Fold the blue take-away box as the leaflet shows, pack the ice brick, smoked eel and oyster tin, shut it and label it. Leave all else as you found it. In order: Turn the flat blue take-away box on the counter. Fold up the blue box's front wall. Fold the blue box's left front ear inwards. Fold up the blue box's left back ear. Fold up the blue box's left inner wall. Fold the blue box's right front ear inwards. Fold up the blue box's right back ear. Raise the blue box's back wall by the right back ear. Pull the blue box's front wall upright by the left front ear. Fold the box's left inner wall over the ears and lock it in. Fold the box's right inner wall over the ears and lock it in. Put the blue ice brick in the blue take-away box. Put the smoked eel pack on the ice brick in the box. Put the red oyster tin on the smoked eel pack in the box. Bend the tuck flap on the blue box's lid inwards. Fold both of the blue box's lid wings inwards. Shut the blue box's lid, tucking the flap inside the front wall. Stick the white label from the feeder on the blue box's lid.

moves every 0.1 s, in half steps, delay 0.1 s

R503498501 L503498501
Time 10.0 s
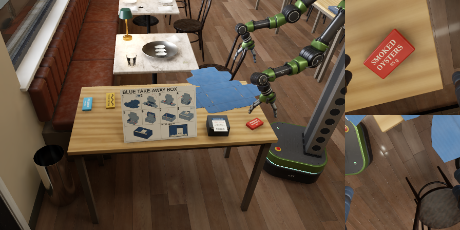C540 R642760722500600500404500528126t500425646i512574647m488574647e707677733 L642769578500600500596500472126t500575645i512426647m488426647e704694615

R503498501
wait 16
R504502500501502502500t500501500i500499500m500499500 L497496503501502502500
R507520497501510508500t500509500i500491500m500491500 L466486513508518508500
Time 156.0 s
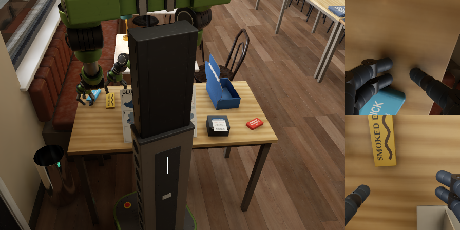C540 R421759609496599509598503519085t500448646i512551647m488550647e509706554 L370790617499600507401500485020t500517646i512480646m488481647e410694542

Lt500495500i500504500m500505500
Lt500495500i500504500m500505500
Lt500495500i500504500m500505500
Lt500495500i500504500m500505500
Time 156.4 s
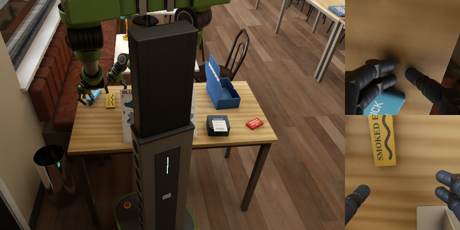C540 R421759609496599509598503519085t500448646i512551647m488550647e509706553 L370790617499600507401500485009t500511646i512484646m488487647e410694542

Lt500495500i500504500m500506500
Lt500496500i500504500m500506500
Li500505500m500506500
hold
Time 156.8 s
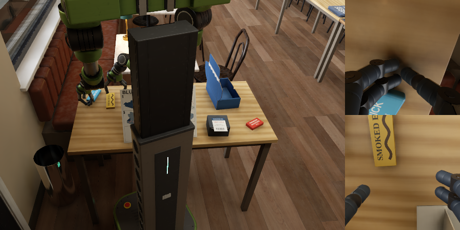C540 R421759609496599509598503519085t500448646i512551647m488550647e509706553 L370790617499600507401500485000t500506646i512488646m488493647e410694542

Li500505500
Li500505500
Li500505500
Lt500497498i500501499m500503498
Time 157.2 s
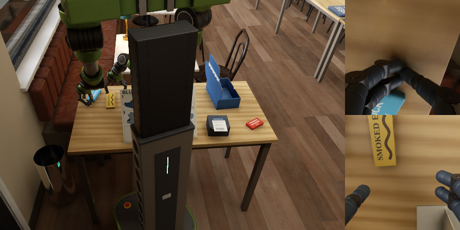C540 R421759609496599509598503519085t500448646i512551647m488550647e509706553 L370790617499600507401500485000t500506646i512493647m488495647e410694542

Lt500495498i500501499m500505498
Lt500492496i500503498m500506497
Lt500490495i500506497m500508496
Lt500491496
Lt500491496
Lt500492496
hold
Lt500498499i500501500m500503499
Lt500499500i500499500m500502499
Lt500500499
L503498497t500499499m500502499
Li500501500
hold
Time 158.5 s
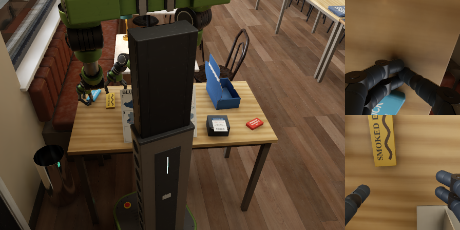C540 R421759609496599509598503519085t500448646i512551647m488550647e509706553 L370790617499600507401500485000t500504644i512494646m488496646e410694542

hold
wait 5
R482524523502502499500 L495474498502508499500t500499500
R462550547504502498500 L489448496504518500500t500509502i500491502m500492502
R445572568504504498500 L484430494507526501500t500525504i500475503m500475503
